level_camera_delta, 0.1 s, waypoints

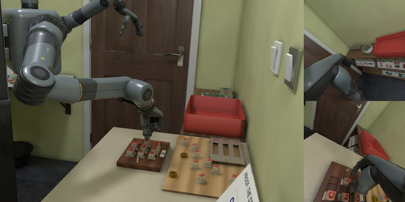R 12 440 1131, 1 100 1, 51 -1 86, 10, tips 17 28 124, 25 65 125, 6 44 75, -13 40 66. L -105 92 1685, 0 100 0, -84 0 -55, 96, tips 17 13 122, 29 -106 123, 6 -107 125, -18 -107 121. Camera 506, 1 26 97, 100 -5 0

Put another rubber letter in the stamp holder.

R575482528499465487506t500496500i500504500m500500500r500500500 L501501500
